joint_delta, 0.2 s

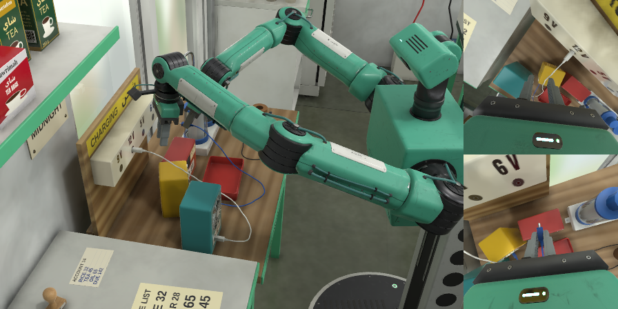R joints 117 39 -111 96 -96 77 -103, 695 -232 223, 42 -14 -90, -34 -94 -1, 12. L joints 112 -2 -97 42 -78 96 -120, 751 -19 312, 16 5 -99, 29 -96 0, 29. Torso joints 538. Base. Camera 586 1211 1148, -2 -81 -59, -100 2 1

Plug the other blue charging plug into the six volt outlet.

R488472520426521486403488 B500500500
